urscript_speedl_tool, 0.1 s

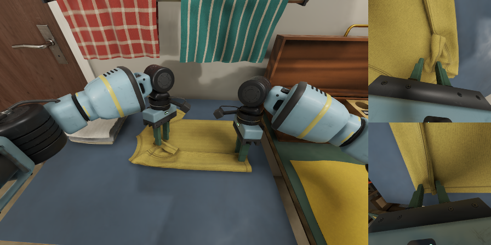R 181 433 282, -1 95 -30, 5 30 95, 31. L -76 429 340, -2 95 -30, -55 -26 -79, 30. Base. Head 3 46. Camera 1241, 0 72 70, 100 0 0

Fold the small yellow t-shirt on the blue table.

speedl(in_tool([0.000, -0.001, 0.000, -0.08, 0.01, 0.00]), a=5) # right
rq_move(184) # right
speedl(in_tool([-0.001, 0.008, 0.001, 0.10, -0.07, 0.00]), a=5) # left
rq_move(185) # left
set_base([0.000, 0.000, 0.00])
set_head([0.00, 0.00])
